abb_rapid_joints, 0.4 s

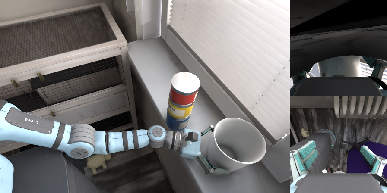R joints -26 147 120 132 -41 24, 337 -321 1066, 0 0 -100, 0 -100 0, 120. L joints 43 -16 41 78 -21 81, 673 -49 1003, 83 -55 -8, 55 82 13, 120. Torso joints 388. Camera 364 -165 1577, 20 59 -78, 93 -37 -3
T_ROB_R: MoveAbsJ [-25.9,146.9,119.7,131.7,-41.1,24.3], vmax, fine, tool0;
T_ROB_R: g_MoveTo 120.0;
T_ROB_L: MoveAbsJ [42.6,-15.9,41.5,78.4,-21.5,80.8], vmax, fine, tool0;
T_ROB_L: g_MoveTo 120.0;
Set_torso [387.6];

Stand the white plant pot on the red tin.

T_ROB_L: MoveAbsJ [45.8,-16.3,35.3,85.4,-19.4,73.7], vmax, fine, tool0;
